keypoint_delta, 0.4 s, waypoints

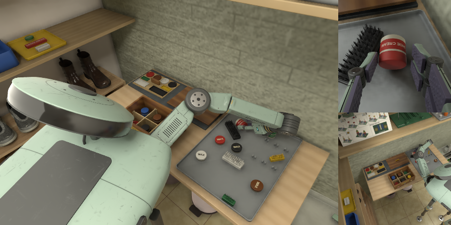R 301 823 753, -41 64 65, 85 0 53, 51. Base. Camera 864, -6 69 73, 100 8 0

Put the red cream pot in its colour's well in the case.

R497504504516501510483501490
